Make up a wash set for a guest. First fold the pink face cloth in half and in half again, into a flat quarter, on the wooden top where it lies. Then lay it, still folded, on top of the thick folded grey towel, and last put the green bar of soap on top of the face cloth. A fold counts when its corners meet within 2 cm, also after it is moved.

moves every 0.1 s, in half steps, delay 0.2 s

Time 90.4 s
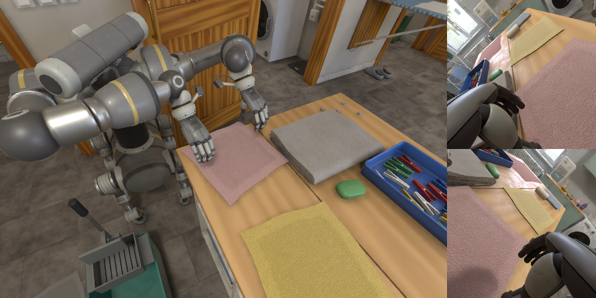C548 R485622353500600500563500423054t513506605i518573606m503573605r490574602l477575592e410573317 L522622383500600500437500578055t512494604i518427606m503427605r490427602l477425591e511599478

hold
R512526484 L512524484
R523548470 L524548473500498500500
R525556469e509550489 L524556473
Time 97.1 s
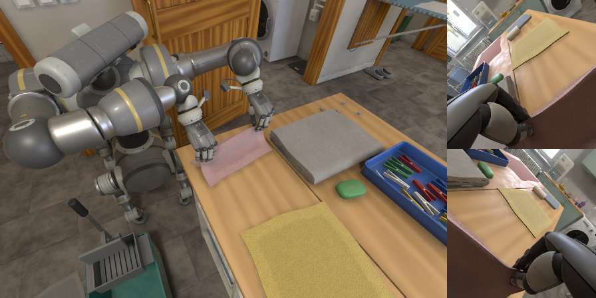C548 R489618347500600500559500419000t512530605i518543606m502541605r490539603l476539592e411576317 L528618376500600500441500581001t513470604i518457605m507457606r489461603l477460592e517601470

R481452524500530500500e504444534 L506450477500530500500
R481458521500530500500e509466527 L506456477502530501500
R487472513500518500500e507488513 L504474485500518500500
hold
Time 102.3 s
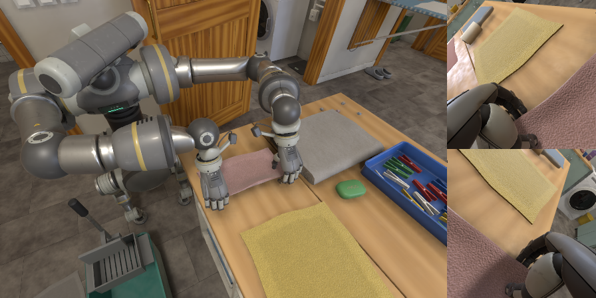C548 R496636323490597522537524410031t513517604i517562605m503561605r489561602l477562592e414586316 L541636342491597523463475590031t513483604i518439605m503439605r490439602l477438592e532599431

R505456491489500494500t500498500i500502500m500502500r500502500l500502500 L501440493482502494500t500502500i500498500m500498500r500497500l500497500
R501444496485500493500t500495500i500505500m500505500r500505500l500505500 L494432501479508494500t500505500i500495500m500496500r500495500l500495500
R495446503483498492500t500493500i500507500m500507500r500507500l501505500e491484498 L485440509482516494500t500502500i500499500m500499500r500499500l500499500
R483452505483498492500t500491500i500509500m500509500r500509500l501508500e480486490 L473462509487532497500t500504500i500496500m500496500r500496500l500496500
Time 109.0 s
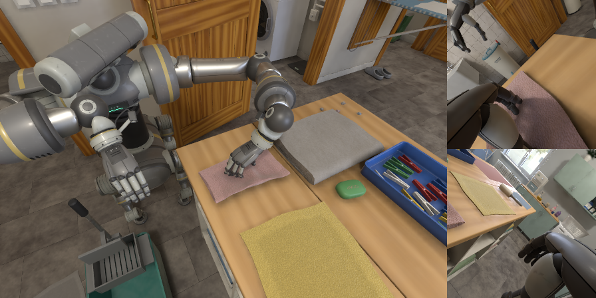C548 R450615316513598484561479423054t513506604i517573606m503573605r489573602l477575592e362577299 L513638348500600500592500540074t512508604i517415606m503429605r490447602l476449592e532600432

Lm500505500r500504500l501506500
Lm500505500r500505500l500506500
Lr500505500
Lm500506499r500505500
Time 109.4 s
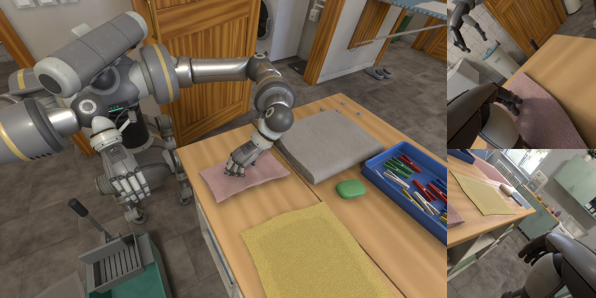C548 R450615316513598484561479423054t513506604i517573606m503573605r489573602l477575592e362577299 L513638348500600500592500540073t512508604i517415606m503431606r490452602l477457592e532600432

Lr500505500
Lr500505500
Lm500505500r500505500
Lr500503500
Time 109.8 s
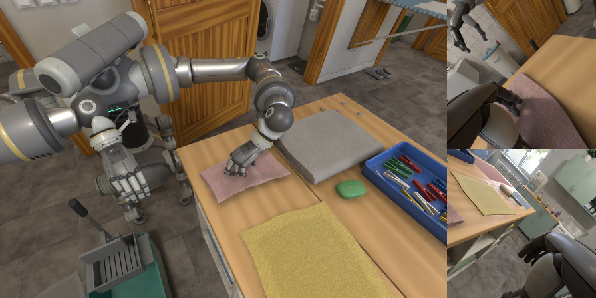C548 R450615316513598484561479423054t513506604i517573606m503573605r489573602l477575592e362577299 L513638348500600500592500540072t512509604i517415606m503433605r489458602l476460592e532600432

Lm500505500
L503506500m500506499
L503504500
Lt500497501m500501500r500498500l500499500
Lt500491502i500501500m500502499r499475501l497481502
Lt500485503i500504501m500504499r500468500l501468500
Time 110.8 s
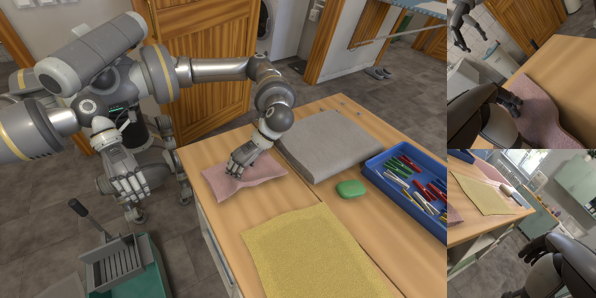C548 R450615316513598484561479423054t513506604i517573606m503573605r489573602l477575592e362577299 L513638348500600500592500540056t512496607i517419607m504437605r489435602l477430593e532600432

hold
Lt501494500i500503501r500499500
Lt501486499i500507501m500505499
L500504500t501486499i500508501
Lt501488499m500505499l500501500
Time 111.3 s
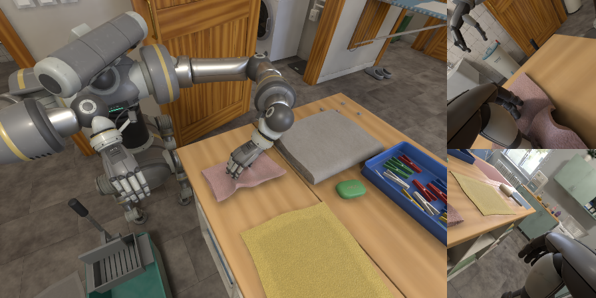C548 R450615316513598484561479423054t513506604i517573606m503573605r489573602l477575592e362577299 L513638348500600500592500540050t513491607i517420607m504438605r489431602l477428592e532599432

Lt501491498i500504500m500504499r500501500l500502500
Lt502480492i500516496m500518498r500503500l500504500
Lr500506500l500507500
Lt501487494r500508500l499509500
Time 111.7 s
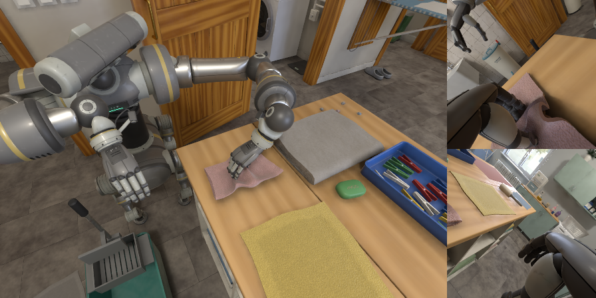C548 R450615316513598484561479423054t513506604i517573606m503573605r489573602l477575592e362577299 L513638348500600500592500540032t513480606i517429608m504442604r489432602l477430592e532599432

Lt501483494i500513496m501518497r500509500l500510500
Lr500510500l500510500
Li500507498r500511500l500511500
Lt500480493i500504499m497513495r500511500l500511500
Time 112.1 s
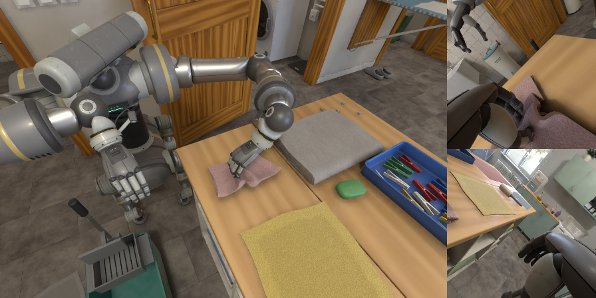C548 R450615316513598484561479423054t513506604i517573606m503573605r489573602l477575592e362577299 L513638348500600500592500540011t515474603i517446604m506454606r489442602l477441592e532599432

Lr500510500l500509500
Ll500506499
Lt499478492i499504499r500504500l500504499
L503494500t499481494i499502500m497512495r500503500
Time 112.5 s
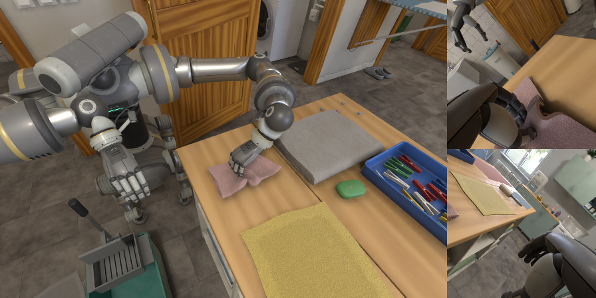C548 R450615316513598484561479423054t513506604i517573606m503573605r489573602l477575592e362577299 L513637348500600500592500540010t516475604i518450603m507456607r489455602l477454592e532599432

L504474501t499483494m497511495l500502500
L506454502502500497500t499484495r501502500
L508438503503500492500t499485495r501502500l500502500
L510432503504500488500t499486496i500502500m499511495
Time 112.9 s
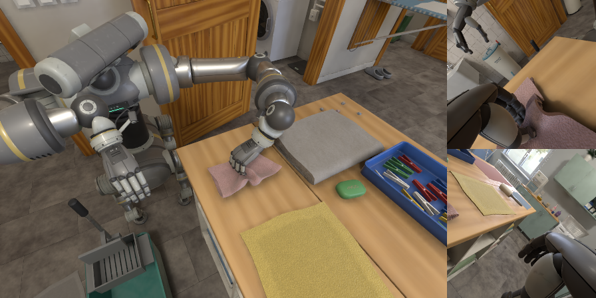C548 R450615316513598484561480423054t513506604i517573606m503573605r489573602l477575592e362577299 L514634348500600501592500540010t515474604i517449604m505456608r489458602l476457591e532598431

L516434505507500485500
L521440509509500479500t499486496
L527452511511500476500r500501500l501501500
L534462514513500474500
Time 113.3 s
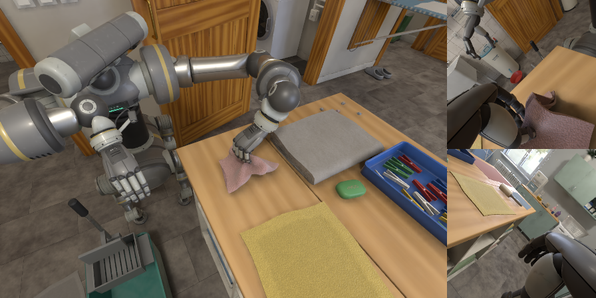C548 R450615316513598484561479423054t513506604i517573606m503573605r489573602l477575592e362577299 L517619349510599505591489540010t515475605i517448605m502457608r490460602l476459591e532593428

L536468516512500471500m502509496r500501500e499488482
L532472515510500475500l500501500
L517486508506500487500
L504496501
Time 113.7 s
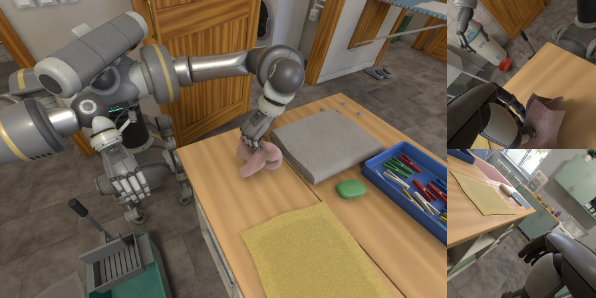C548 R450615316513598484561479423054t513506604i517573606m503573605r489573602l477575592e362577299 L525611353530595513587468538009t515475605i517448605m502457608r490461602l477459591e532590425

hold
Lt499487496
hold
hold
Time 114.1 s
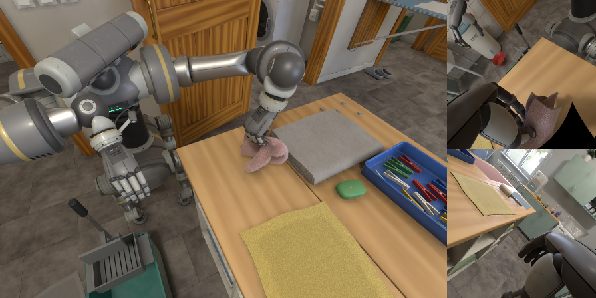C548 R450615316513598484561479423054t513506604i517573606m503573605r489573602l477575592e362577299 L526610353533593515585464537009t515474605i517448605m502457608r490461602l477460591e532589425

hold
hold
hold
hold
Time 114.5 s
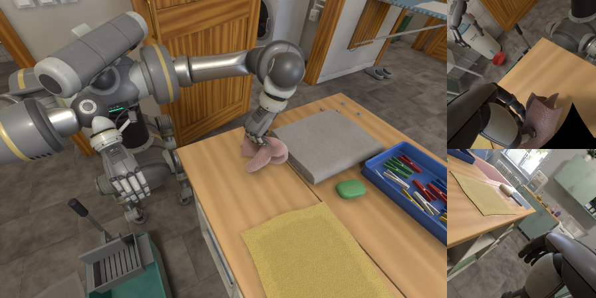C548 R450615316513598484561479423054t513506604i517573606m503573605r489573602l477575592e362577299 L526610353533593515586464537009t515474605i517448605m502457608r490461602l477460591e532589425

hold
hold
hold
hold
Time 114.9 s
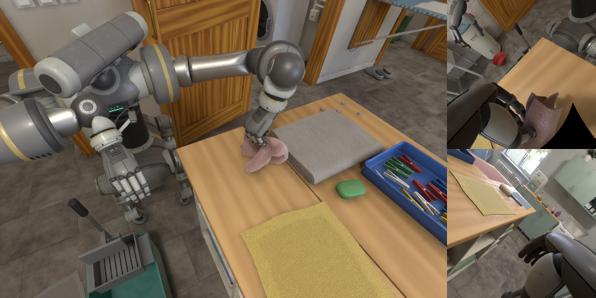C548 R450615316513598484561479423054t513506604i517573606m503573605r489573602l477575592e362577299 L526610353533593515586464537009t515474605i517448605m502457608r490461602l477460591e532589425

hold
hold
hold
hold
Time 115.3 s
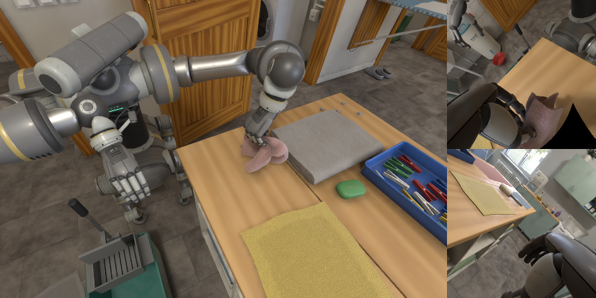C548 R450615316513598484561479423054t513506604i517573606m503573605r489573602l477575592e362577299 L526610353533593515586464537009t515474605i517448605m502457608r490461602l477460591e532589425

hold
hold
hold
hold
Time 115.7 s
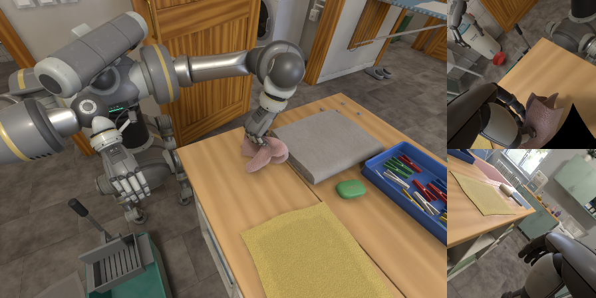C548 R450615316513598484561479423054t513506604i517573606m503573605r489573602l477575592e362577299 L526610353533593515586464537009t515474605i517448605m502457608r490461602l477460591e532589425

hold
hold
hold
L488520496504500488500
L476538491509500476500
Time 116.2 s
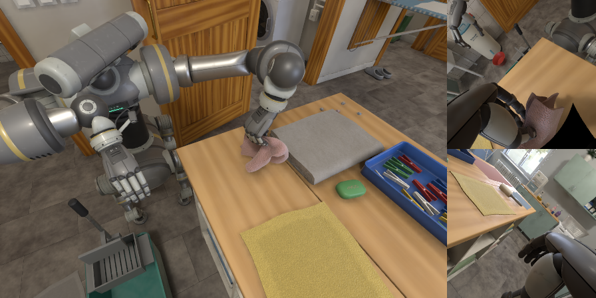C548 R450615316513598484561479423054t513506604i517573606m503573605r489573602l477575592e362577299 L526610353533593515586464537009t515474605i517448605m502457608r490461602l477460591e532589425

L462538483510502475500
L450528479509500479500
L443522476509500482500
R500500500 L440520476508500483500
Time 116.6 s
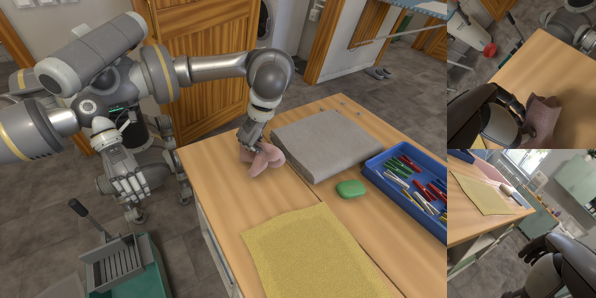C548 R450615316513598484561480423054t513506604i517573606m503573605r489573602l477575592e362577299 L520616351546586520579450534009t515474605i517448605m502457608r490462602l477460591e531588419

L443524476507500485500e494498449
L445528477507500485500e492502445
L445534477508500483500
L446536478506500482500e483486441
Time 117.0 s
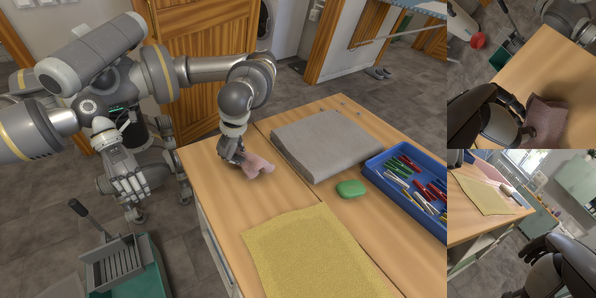C548 R450615316513598484561479423054t513506604i517573606m503573605r489573602l477575592e362577299 L508621346557579525572438531009t515474605i517449605m502457608r490462602l477460591e530587408

L449540478508500481500e479480440
L452542480509500479500
L452544480509500479500
L456544481509500479500
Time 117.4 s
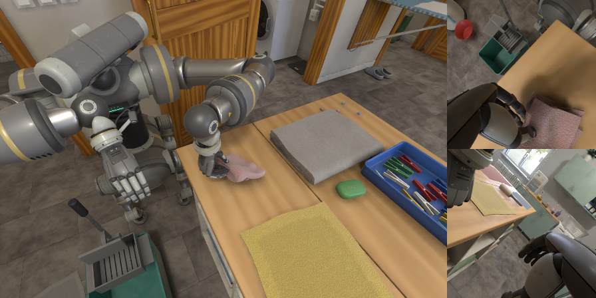C548 R450615316513598484561479423054t513506604i517573606m503573605r489573602l477575592e362576299 L497629341567568529562426527008t516474605i517449605m502457608r490462602l477460591e525584394

L473528489506500487500t498491498i500501500m501503497r499496501l499496501
Lt497498499i501498500m501492500r500492500l498491501
Lt497502500i501497501m501489499r499484500l499486501
R500500500 Lt497504500i501497501m501489499r500488500l501487500
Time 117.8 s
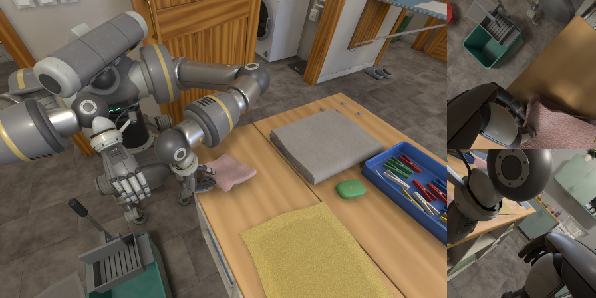C548 R450615316513598484561480423054t513506604i517573606m503573605r489573602l477575592e362577299 L490636338575557533553418523009t516474605i517448605m502456608r489460602l476458592e521584384

Lt497504500m501492497r501490499
Li500499500m500496497r501491499l501496499
L500500500m500497498
Lr500494501
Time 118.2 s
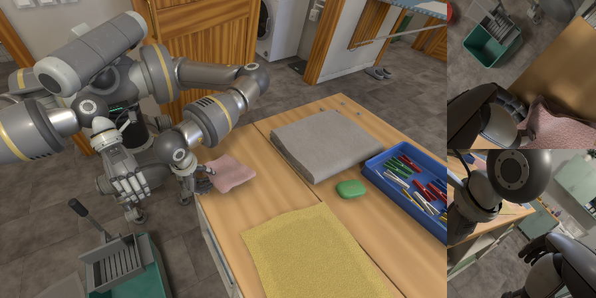C548 R450615316513598484561479423054t513506604i517573606m503573605r489573602l477575592e362577299 L490636338575558533553418523020t513477604i518445606m504445605r490446601l477444592e521584385

Lt500499500i500501500r500498501
Lt501496499i500503499m500497501r500501501l500502500
Lt501491498i500505499m500498501r500506500l500504500
Lt501488497i499506498m500500501r500509500
hold
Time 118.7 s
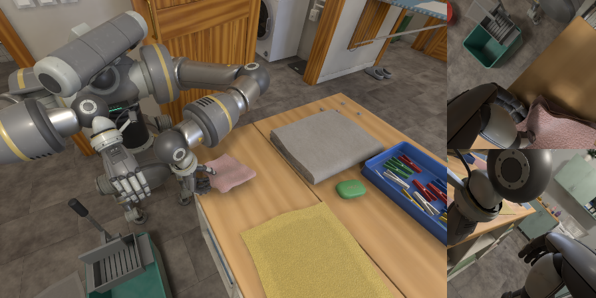C548 R450615316513598484561479423054t513506604i517573606m503573605r489573602l477575592e362577299 L490636338575558533553418523018t512476604i518446605m504445603r490441602l477444592e521584385

Ll500501500
Lt501496499l500501500
Lt501498500i500502500r500502500
Lt501499500l500501500
Lt501500500m500499501
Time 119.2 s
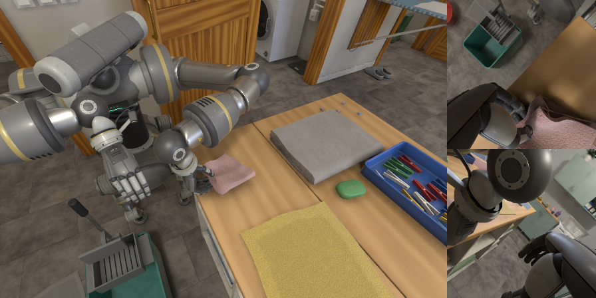C548 R450615316513598484561479423054t513506604i517573606m503573605r489573602l477575592e362577299 L490636338575558533553418523013t513471603i517448605m504445605r490450602l477448592e521584384

Li500502500l500501500
Lt501495499i500504499m500501500
Lt501491498i500506499r500501500
L506486502496504502500i500506498m500502499l500501500
L514464508491508505500t501491497i500506498r500502500
L522448514488510509500i500507498m500502500l500502500e522488550
L529444518485510509500e524492560
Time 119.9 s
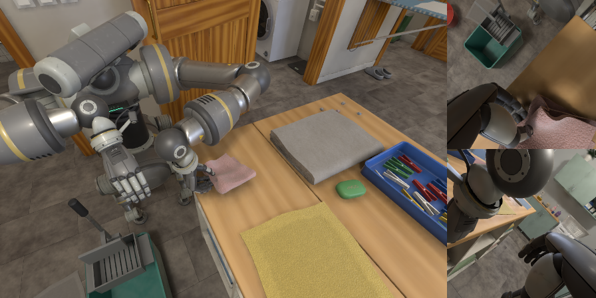C548 R450615316513598484561480423054t513506604i517573606m503573605r489573602l477575592e362577299 L491632338575560528555420524009t513469604i517449605m504446604r490450603l477449592e523583388

L537446521484512510500
L543442526482512514500r500502499
L549444531480512515500
L557452534480512515500
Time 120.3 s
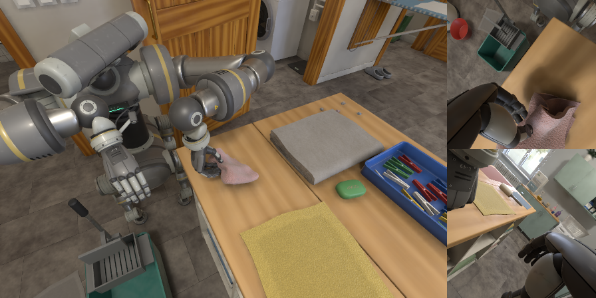C548 R450615316513598484561480423054t513506604i517573606m503573605r489573602l477575592e362577299 L499620343571569514564428528009t513469603i518449605m504447605r490451603l476451592e528581403

L566462536481510518500r500502500
L572468538480508520500t501492498
L575472541480508520500
L575474541480508520500
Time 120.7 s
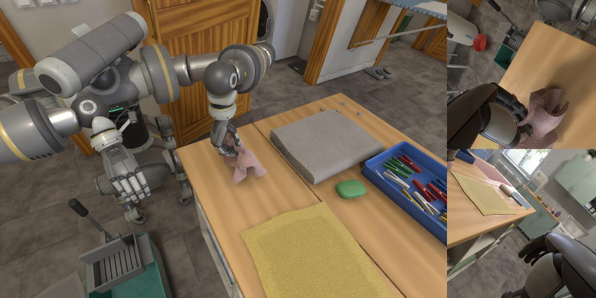C548 R450615316513598484561480423054t513506604i517573606m503573605r489573602l477575592e362577299 L512612350562579497575443533008t513468603i518448606m504447605r489451603l476451592e531585425

L555480530483506515500m500502499l500501500
L524492514t501492497i499508497
Lr500502499
hold
